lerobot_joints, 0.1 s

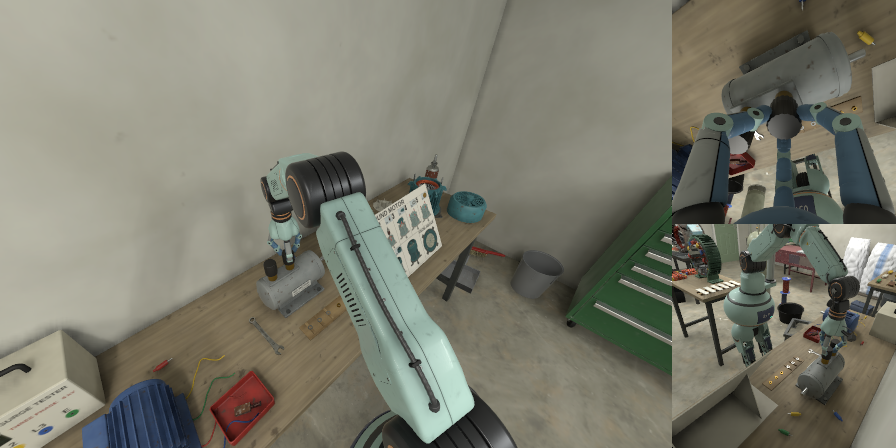R joints 15 48 72 1 57 129, 599 -163 204, 0 0 -100, -82 -58 0, 33, tips 0 -24 146, 22 12 146, -21 12 146. Torso joints 322. Base. Camera 31 151 826, 57 -54 -62, -69 -73 0
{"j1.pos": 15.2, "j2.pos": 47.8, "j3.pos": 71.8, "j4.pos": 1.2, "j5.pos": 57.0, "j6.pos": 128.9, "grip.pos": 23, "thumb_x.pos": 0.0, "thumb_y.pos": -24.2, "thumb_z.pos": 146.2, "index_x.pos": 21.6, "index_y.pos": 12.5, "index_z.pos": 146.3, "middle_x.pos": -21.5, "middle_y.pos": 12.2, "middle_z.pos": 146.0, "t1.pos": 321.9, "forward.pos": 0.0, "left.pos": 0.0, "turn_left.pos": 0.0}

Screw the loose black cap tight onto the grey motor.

{"j1.pos": 15.2, "j2.pos": 47.5, "j3.pos": 72.1, "j4.pos": 1.2, "j5.pos": 56.9, "j6.pos": 127.6, "grip.pos": 13, "thumb_x.pos": 0.0, "thumb_y.pos": -9.2, "thumb_z.pos": 139.7, "index_x.pos": 2.6, "index_y.pos": 2.5, "index_z.pos": 136.3, "middle_x.pos": -3.5, "middle_y.pos": 1.2, "middle_z.pos": 136.0, "t1.pos": 321.9, "forward.pos": 0.0, "left.pos": 0.2, "turn_left.pos": 0.0}
